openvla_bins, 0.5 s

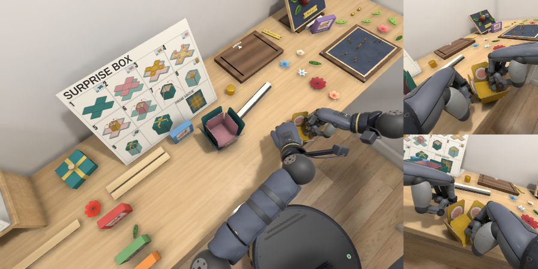R 361 -10 681, -38 48 79, -56 -80 22, 0, tips 21 44 80, 19 38 120, 6 44 74, -10 40 66, -22 38 60. L 306 8 662, 44 14 89, 23 94 -27, 0, tips 21 -44 81, 16 -54 126, 6 -43 75, -10 -40 66, -23 -39 60. Base. Camera 653, -6 -41 -91

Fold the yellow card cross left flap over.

139 117 117 128 128 128 0 128 128 128 128 129 128 128 128 128 128 128 128 128 128 128 95 128 102 113 108 148 0 128 128 128 129 130 127 128 128 128 128 128 128 128 128 128 128 128 128
